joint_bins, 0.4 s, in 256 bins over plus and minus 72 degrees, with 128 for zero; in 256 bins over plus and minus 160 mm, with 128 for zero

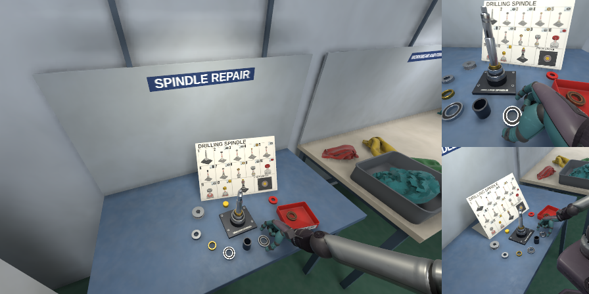R joints 78 66 56 127 -2 5 -42, 418 7 29, -9 57 -82, 99 17 0, 46, tips 15 5 125, 15 88 125, 7 44 74, -10 40 66, -22 40 59. Torso joints 663. Base. Camera 29 159 765, 81 7 -58, 8 -100 0

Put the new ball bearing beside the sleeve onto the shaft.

126 131 125 127 127 126 127 105 128 131 128 128 124 128 128 128 128 128 128 128 128 128 128 128 128 128 128
